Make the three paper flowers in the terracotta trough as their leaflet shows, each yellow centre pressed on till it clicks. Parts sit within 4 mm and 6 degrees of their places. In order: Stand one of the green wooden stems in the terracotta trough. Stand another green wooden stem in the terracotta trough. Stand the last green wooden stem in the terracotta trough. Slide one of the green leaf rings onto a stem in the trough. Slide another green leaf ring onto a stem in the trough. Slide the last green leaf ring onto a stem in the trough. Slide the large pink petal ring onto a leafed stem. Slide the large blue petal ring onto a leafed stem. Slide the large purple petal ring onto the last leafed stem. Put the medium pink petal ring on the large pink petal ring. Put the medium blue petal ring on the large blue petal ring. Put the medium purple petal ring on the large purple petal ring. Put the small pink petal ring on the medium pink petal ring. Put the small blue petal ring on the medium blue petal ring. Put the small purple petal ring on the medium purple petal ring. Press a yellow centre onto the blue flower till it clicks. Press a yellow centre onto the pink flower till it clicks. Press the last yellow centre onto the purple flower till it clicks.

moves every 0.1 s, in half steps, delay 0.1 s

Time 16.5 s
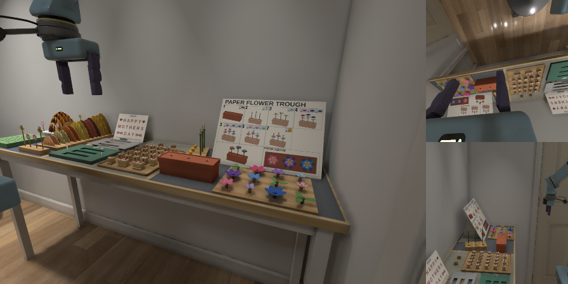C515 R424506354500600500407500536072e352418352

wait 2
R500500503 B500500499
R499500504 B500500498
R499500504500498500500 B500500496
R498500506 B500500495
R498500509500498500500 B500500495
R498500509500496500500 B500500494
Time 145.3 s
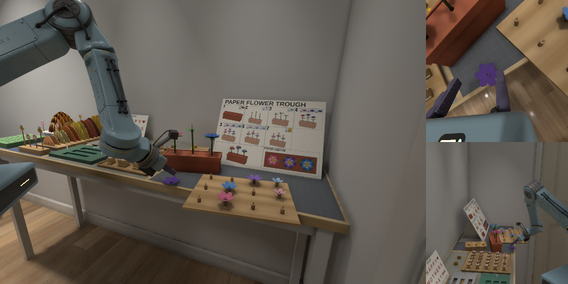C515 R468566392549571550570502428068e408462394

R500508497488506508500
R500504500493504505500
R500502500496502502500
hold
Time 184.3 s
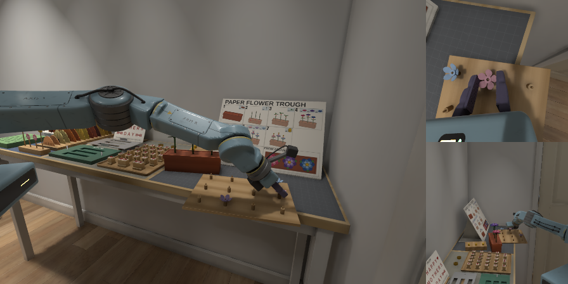C515 R549569369570571507510500401032e436513378

R462462521500494500500
R436462533500492500500e458432569
R417466541500490500500e445428579
R408466546500490500500e441428575
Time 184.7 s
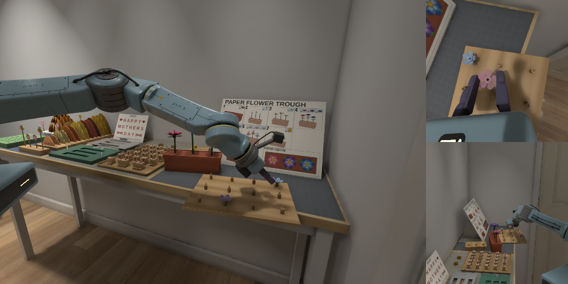C515 R536561375570571512516500401032e427499392

R408466546499490502500e438432566
R408468546499490502500e433436559
R408468546499490502500e433442553
R406466545500490500500
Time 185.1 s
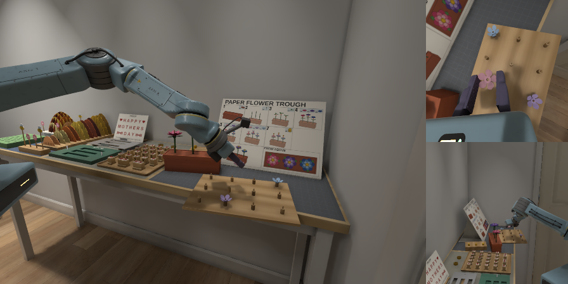C515 R516553385568571517524500403032e413485405

R408466546500488500500
R408468546499488502500
R407466547499490502500
R407466547500490500500e418452531
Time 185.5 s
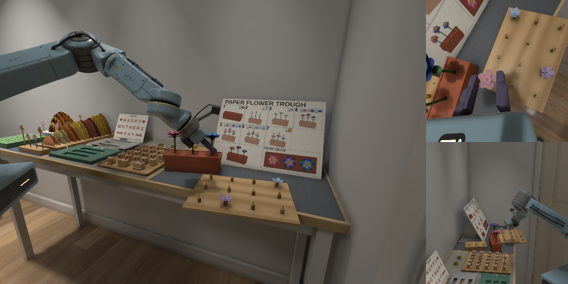C515 R496546396567571523532500405032e396472414

R408466546500490500500e419458526
R407466547499490502500e413454521
R407466550499490502500e412456516
R413470555500490500500e412462513
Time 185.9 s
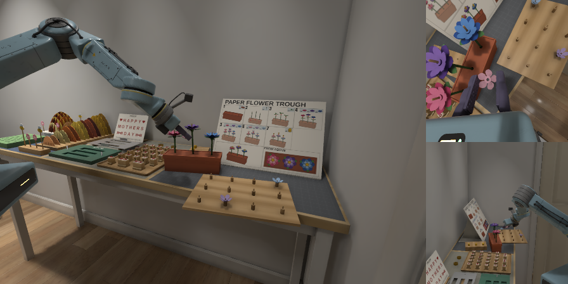C515 R476539406565571528539500408032e378463419

R418474562500490500500e414468510
R432482563500490500500e427478507
R450490557500492500500e445488507
R471494541500494500500e466494503
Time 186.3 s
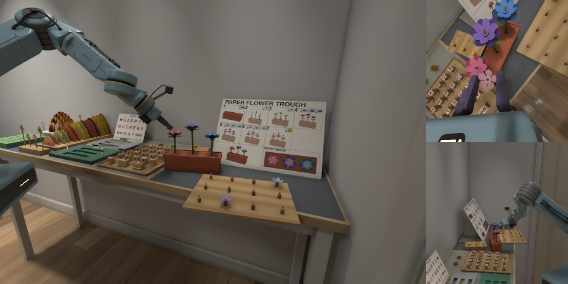C515 R461535419563571533546500411032e362457421

R485496524e485498503
R497500510e496500502
hold
hold
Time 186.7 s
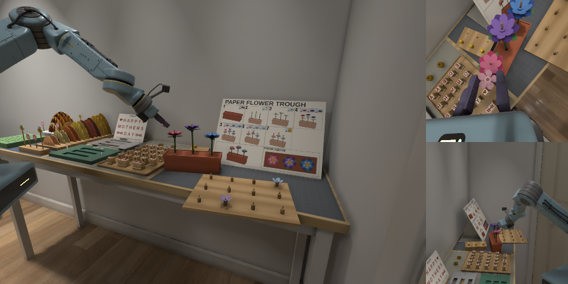C515 R459534422562571533547500412032e359457421

hold
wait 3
R521506509
R540512517
R537514515
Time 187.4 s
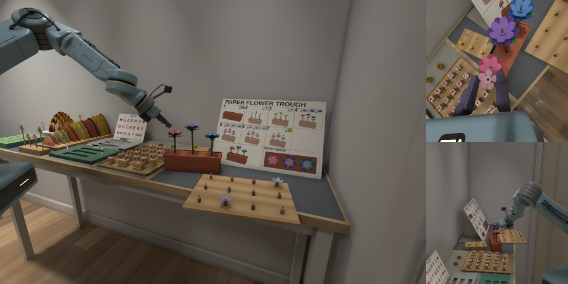C515 R463536424562571533547500412032e363459422

R521506509
R509506505
R503512500
R500512500
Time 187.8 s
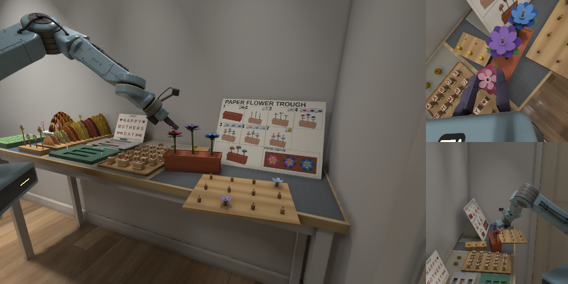C515 R466538425562571533547500412032e366461423

R500508500
hold
R498502499
hold
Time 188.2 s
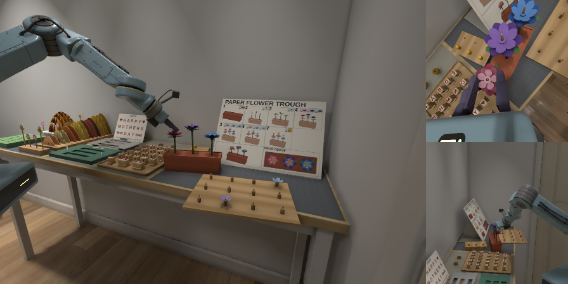C515 R466539425562571533547500412032e366462423

hold
hold
R502500501502500501507
hold
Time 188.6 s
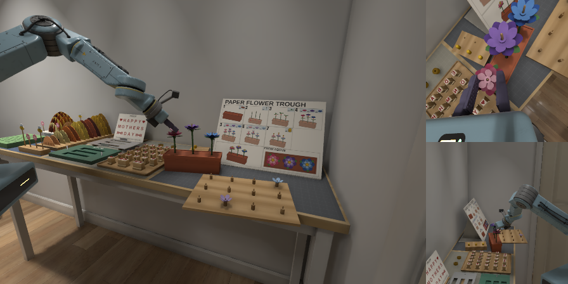C515 R466539425562571534547501412034e366462423

R500500500
hold
R501492498
R504478495498502499500e493492496
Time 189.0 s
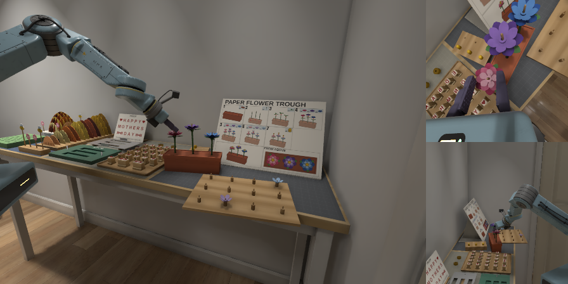C515 R466538425562571534547501412039e366462423

R515468481498504499500e500488490
R533468463501506498500
R554468441501510498500
R564468428500510497500
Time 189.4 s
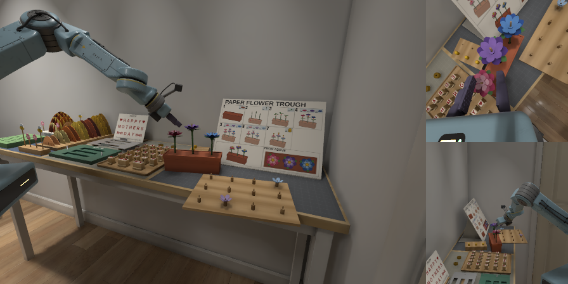C515 R473531417564570531543500410039e370459419

R570472428500510497500
R577480429501512498500e566506474
R581494437501512498500e571522480
R587510445501512496500
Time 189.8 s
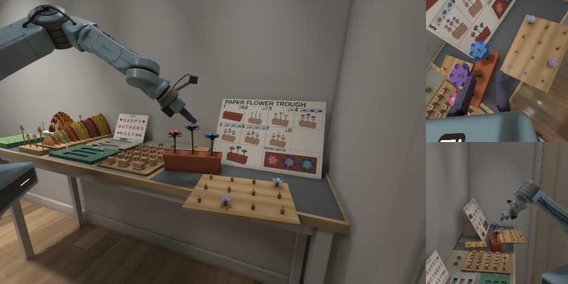C515 R489527402568569525535500406039e384460413

R591530456501512496500
R589544467503512497500
R587552476501510498500
R585556482500510497500
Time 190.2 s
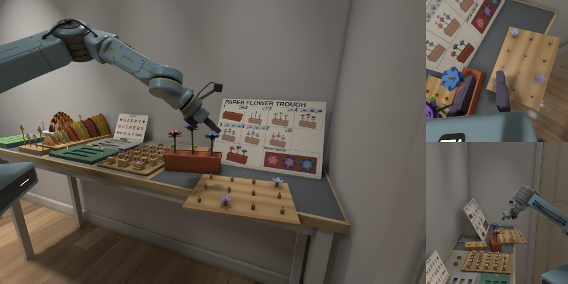C515 R509535394571568520527500404039e401471409

R587560486501512496500
R585560487503510497500
R585558485503510497500e565584471
R586558483501510496500
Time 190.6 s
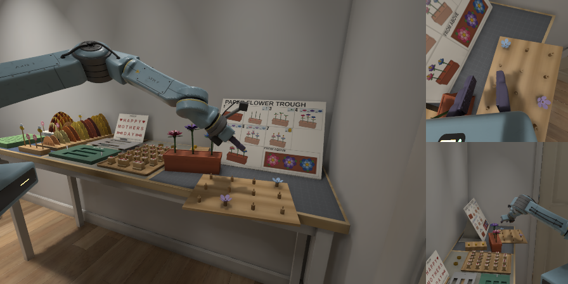C515 R528548390574566514519500402039e416488403

R584558486501510496500
R584558483503510497500
R573550487501508498500
R558538493500506497500
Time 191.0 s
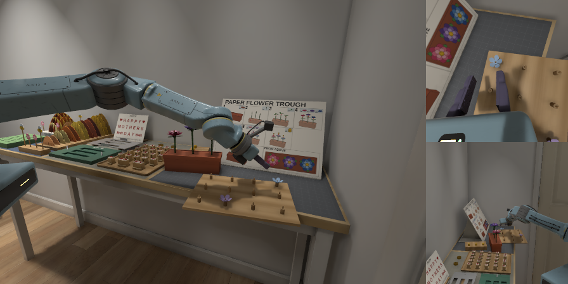C515 R545560386575565509511500401039e429507392

R538526498500504497500
R520514501501502498500
R506504502
R502500501
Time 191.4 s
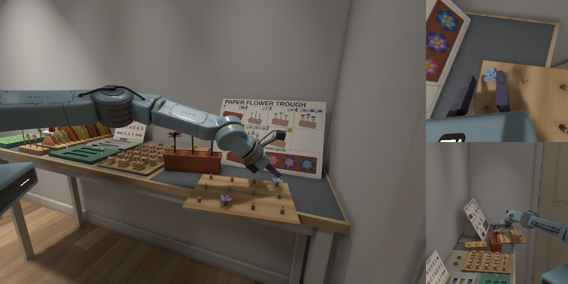C515 R551564386576564507509500400039e432514386

hold
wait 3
R510512498500500500503
R518526497500500497500
R515534497
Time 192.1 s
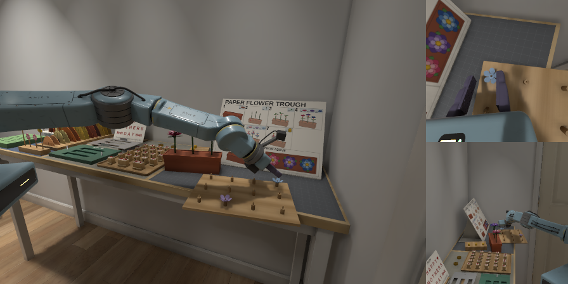C515 R552565385576564507509500400042e434518383

R507530501
R503518503
R501510506
hold
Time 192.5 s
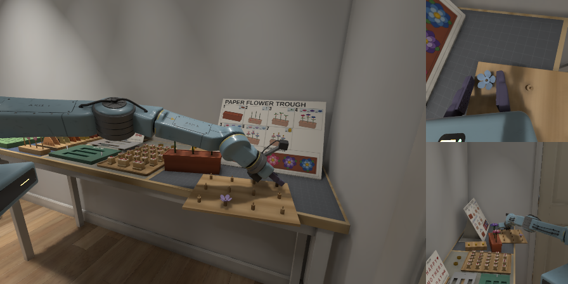C515 R554571385577563507509500400042e435522381

hold
hold
R500498500500500500490
hold
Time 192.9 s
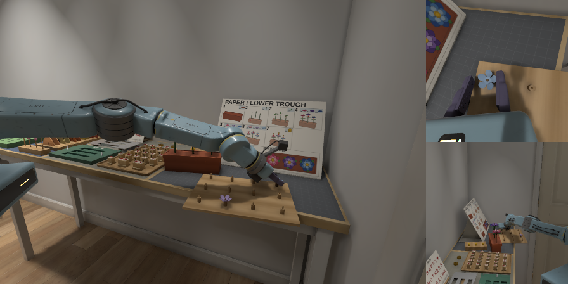C515 R554571386577563507509500400042e435522381

R500500500
hold
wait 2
R500490500
R499476502
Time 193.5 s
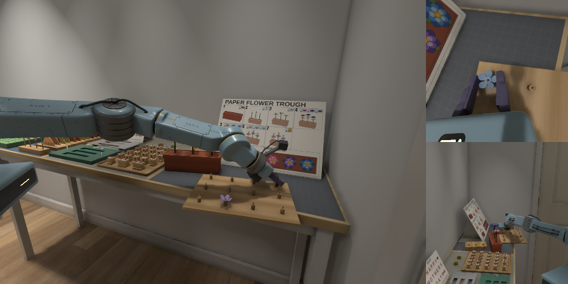C515 R554571386577563507509500400032e435522381

R492466506500492500500
R481466510499482502500
R466466516499476502500e480436533
R452466520500474500500e474430541
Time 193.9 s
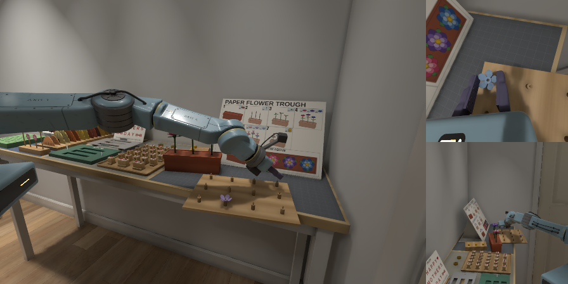C515 R551564388576564514518500402032e432511386

R443466525500470500500e471428538
R439466527500468500500
R435462529500466500500
R432462529499464502500
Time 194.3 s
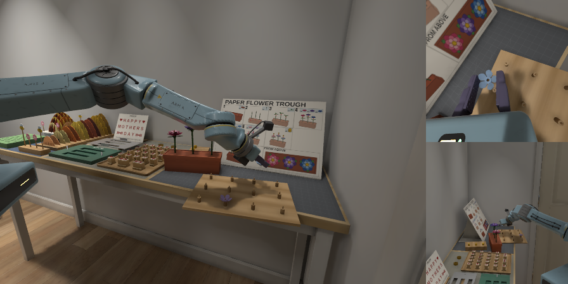C515 R538556393571563531539500408032e426495393

R433460528499464502500
R433462528499464502500
R432460529500464500500
R430460528500464500500
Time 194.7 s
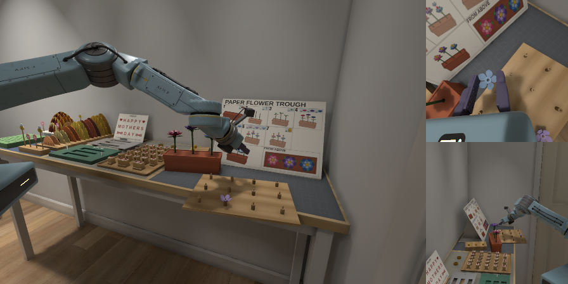C515 R523547400560563548562500422032e420481394

R428458531499464502500
R425458534499464502500
R430460541499464502500
R446468541499466502500
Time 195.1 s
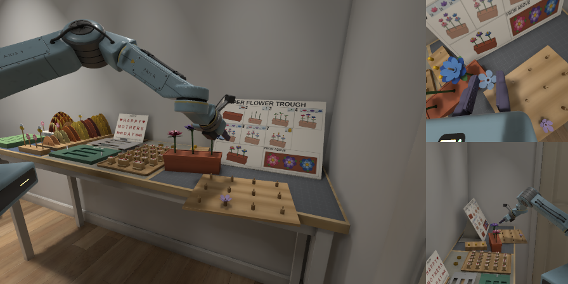C515 R507538407546563563581500441032e413469394

R462480536499468502500
R479488532500472500500
R491496521500482500500
R497500513499490502500
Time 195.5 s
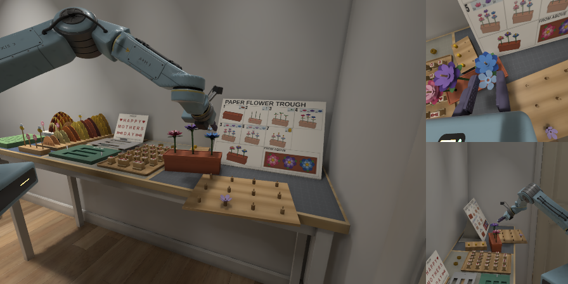C515 R500534415531563571592500460032e413467393

hold
R502500501500498500500
hold
hold
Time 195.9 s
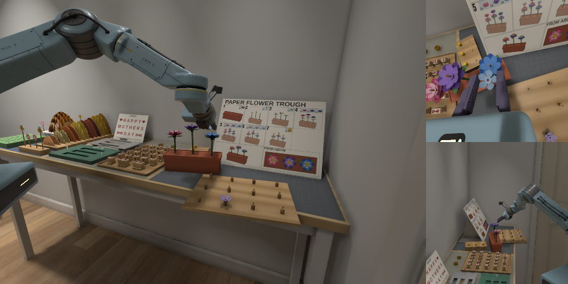C515 R500534416528563572593500463032e413468393

hold
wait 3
R509506520
R518512538
R516512537500502500500
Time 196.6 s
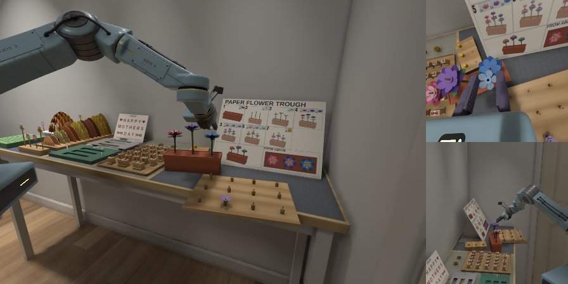C515 R502536420528564572593500463032e414470394

R511506522
R505506509
R502510504
R500510500
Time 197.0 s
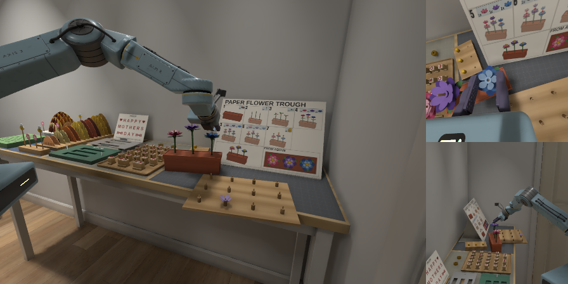C515 R504537423529564572593500462032e415473395

R500508497
R500506497e501508506
R500502500
hold
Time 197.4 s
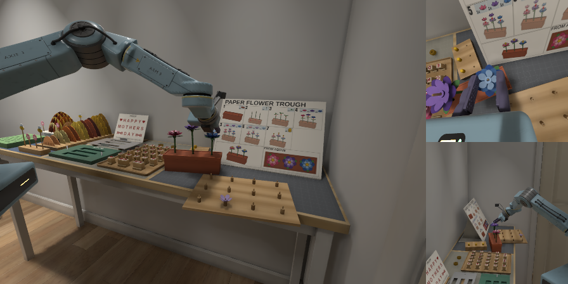C515 R503539423529564572593500462032e415474396

hold
hold
R500500500500500500507
hold
hold
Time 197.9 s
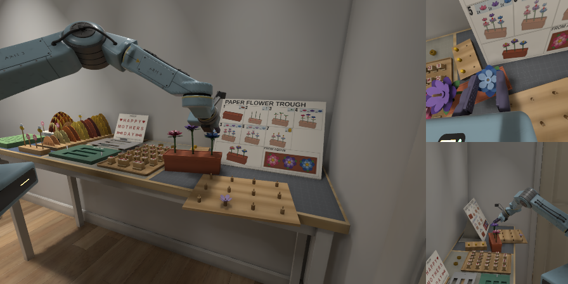C515 R503538423529563572593500462037e415474396

hold
R501492498
R504480498499502502500
R505470481497508503500
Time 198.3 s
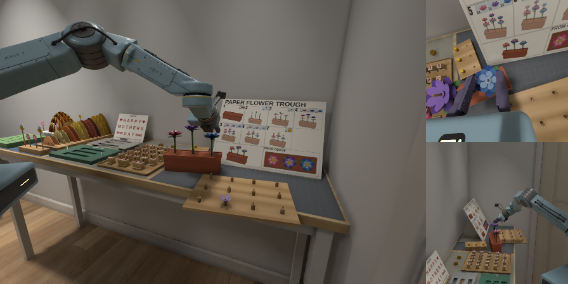C515 R504537423529564571593500462039e415473396

R507468454495514503500
R510484425493518505500
R511512411493518505500
R512538404493518505500
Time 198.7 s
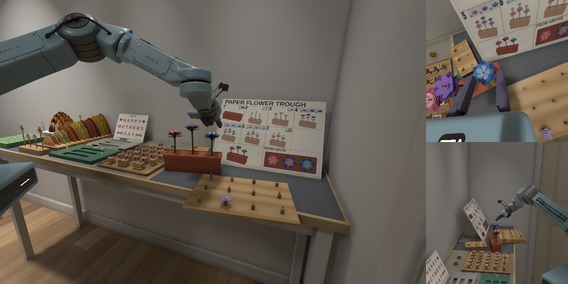C515 R505533411534567566588501452039e414469392

R511550405493518505500
R509556407493516505500e526524485
R510558410492516504500
R510556410493518502500
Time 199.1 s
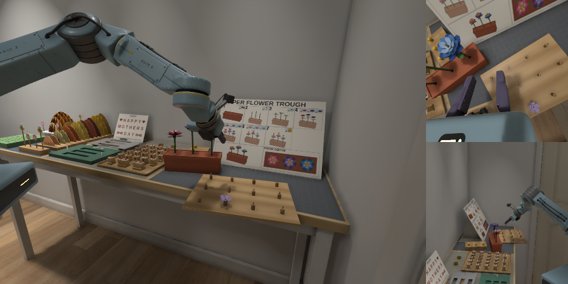C515 R507544391540572557581502442039e420473388

R510558410495518503500
R510556410493518505500
R510556412493516505500
R507548423495514503500
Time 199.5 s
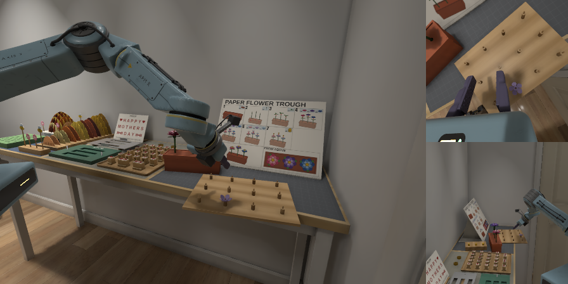C515 R509556371545575548573501431039e426480382

R505540437495512503500
R503526461496508502500
R502512481499506502500
R502504491
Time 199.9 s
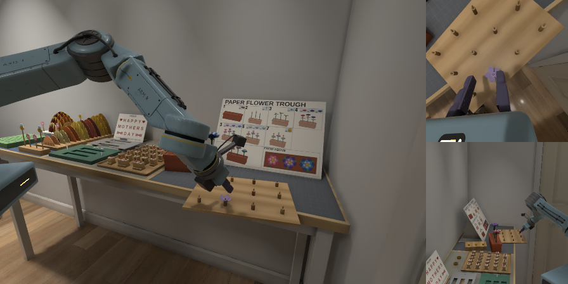C515 R510563360547578542567500426039e429484379

hold
hold
R499500502
hold
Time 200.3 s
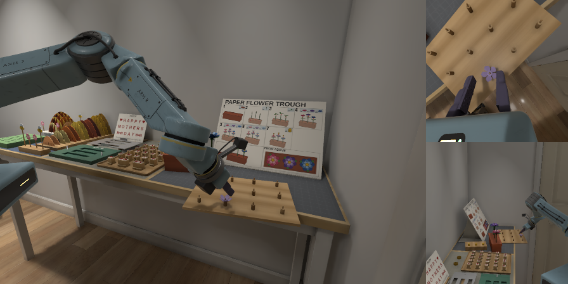C515 R510563359547578542567500425039e429484379

hold
hold
R506514505500500500503e502518507
R510528510
R508534509
